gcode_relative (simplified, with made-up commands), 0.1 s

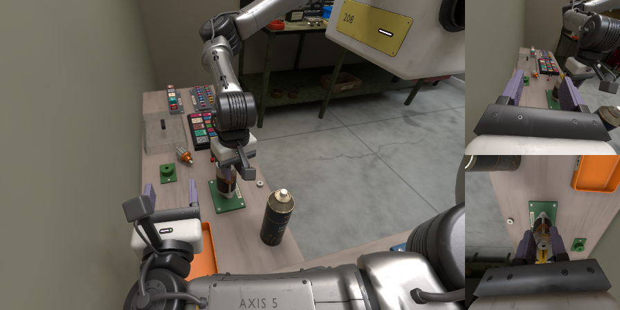R 427 97 170, 0 0 -100, 98 20 0, 28. L 571 210 268, -12 -99 0, -99 12 0, 62. Base. Camera 542 468 591, -21 -69 -69, -96 27 3

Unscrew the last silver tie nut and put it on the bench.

T1 G91 G1 X2.5 Y-0.6 Z0.1 A0.0 B0.0 C-12.4 S27.8
